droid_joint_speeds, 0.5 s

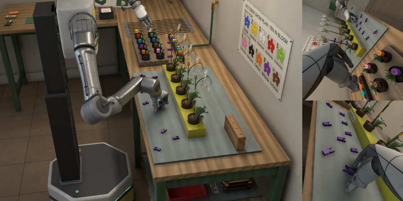R joints 0 57 -38 130 40 -51 1, 419 -242 16, 0 0 -100, 61 79 0, 12, tips 16 30 122, 18 71 124, 7 47 80, -11 44 71. L joints 22 109 -47 138 103 -15 -66, 462 378 221, 50 4 -87, -8 100 0, 13, tips 16 -30 123, 18 -71 124, 7 -47 80, -11 -44 71. Torso joints 813. Base. Camera 133 -1901 1163, 12 83 -54, 99 -16 -2

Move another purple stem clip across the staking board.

[0.00, 0.00, 0.00, 0.00, 0.00, 0.00, 0.00, 0.94, 0.002, 0.008, 0.000, 0.000, -0.009, -0.001, 0.000, 0.000, 0.000, 0.000, 0.000, 0.000, 0.00, 0.00, 0.00, 0.00, 0.00, 0.00, 0.00, 0.88, 0.000, 0.000, 0.000, 0.000, 0.000, 0.000, 0.000, 0.000, 0.000, 0.000, 0.000, 0.000, 0.000, 0.000, 0.000, 0.000]
